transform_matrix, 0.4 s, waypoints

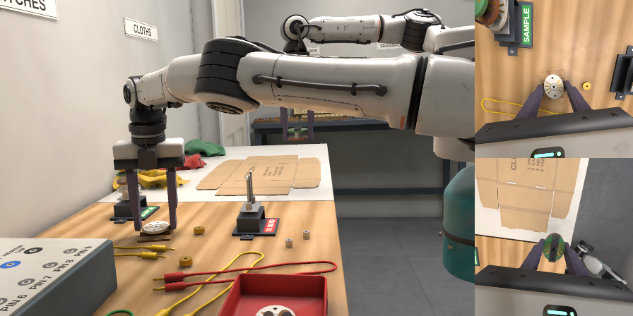R 528 -243 152, 0 0 -100, -91 -40 0, 49. L 650 150 27, 7 -6 -100, -80 -59 -2, 58. Base. Camera 15 770 294, 56 -81 -17, -83 -56 -6
right matrix: 0.404 -0.915 0.001 0.528 -0.915 -0.404 -0.002 -0.243 0.002 -0.001 -1.000 0.152; gripper: 0.049
left matrix: 0.591 -0.804 0.069 0.650 -0.802 -0.595 -0.061 0.150 0.090 -0.019 -0.996 0.027; gripper: 0.058
base: 0.000 0.000 0.000

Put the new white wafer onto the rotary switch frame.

right matrix: 0.408 -0.913 0.000 0.528 -0.913 -0.408 0.008 -0.243 -0.007 -0.004 -1.000 0.152; gripper: 0.045
left matrix: 0.591 -0.804 0.069 0.650 -0.801 -0.595 -0.062 0.150 0.091 -0.018 -0.996 0.034; gripper: 0.045
